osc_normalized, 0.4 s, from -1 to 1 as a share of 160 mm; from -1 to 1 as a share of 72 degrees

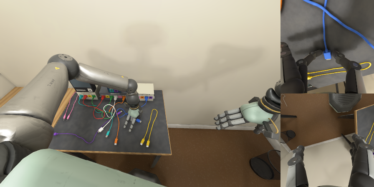R 424 -331 275, 0 0 -100, 0 100 0, 126, tips 0 -75 145, 23 74 147, 0 74 147, -23 74 147. L 479 135 18, -4 -10 -99, 91 -41 1, 26, tips 0 22 144, 23 -101 130, 0 -21 146, -23 -99 132. Base. Camera 131 19 706, 64 17 -75, 25 -97 0

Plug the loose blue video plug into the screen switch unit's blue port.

[-0.002, 0.000, 0.001, 0.000, 0.000, 0.000, -1.00, 0.000, 0.000, 0.000, 0.000, 0.000, 0.000, 0.000, 0.000, 0.000, 0.000, 0.000, 0.000, 0.000, 0.011, -0.034, 0.000, 0.000, 0.000, 0.88, 0.000, -0.022, 0.001, 0.000, 0.000, 0.000, 0.000, 0.006, 0.000, 0.000, 0.000, 0.000, 0.000, 0.000, 0.000]
